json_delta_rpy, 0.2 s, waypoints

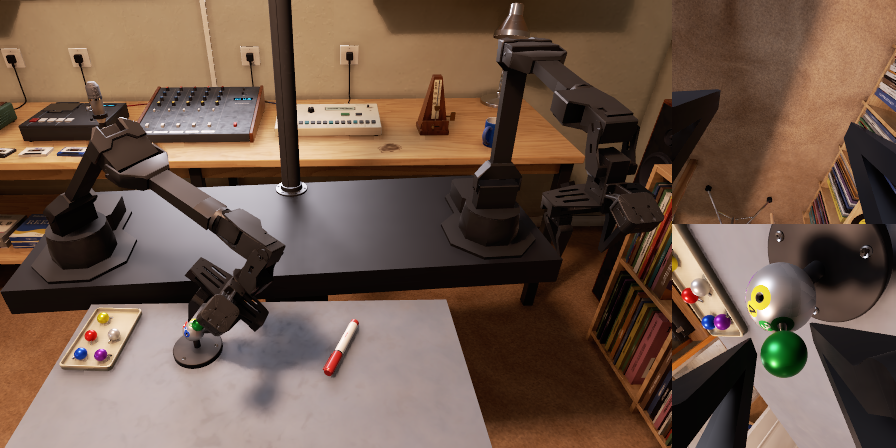R 357 -162 84, -5 -66 -75, 27 72 -64, 30. L 396 473 233, 1 6 -100, 0 100 6, 66. Camera 977 30 682, -84 7 -54, 8 100 -1

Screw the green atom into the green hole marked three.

{"right": {"position": {"x": -0.2, "y": -0.2, "z": 0.1}, "rotation": {"roll": 4.5, "pitch": 15.9, "yaw": 18.0}, "grip": 0.44}, "left": {"position": {"x": -0.1, "y": 0.0, "z": 0.1}, "rotation": {"roll": 0.1, "pitch": 0.1, "yaw": 0.0}}}
